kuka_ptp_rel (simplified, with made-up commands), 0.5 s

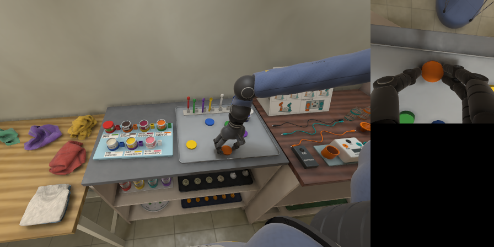R joints 101 62 -122 129 -69 -10 70, 541 -362 31, 1 1 -100, 12 99 1, 49, tips 0 -37 177, 15 34 178, -15 34 178. Torso joints 764. Base. Head -15 46. Camera 133 -29 720, 67 -18 -72, -26 -97 0

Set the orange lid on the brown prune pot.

PTP_REL {A1 4.98, A2 -1.25, A3 1.45, A4 1.83, A5 -3.57, A6 4.96, A7 -2.66}
GRIP(34.1)
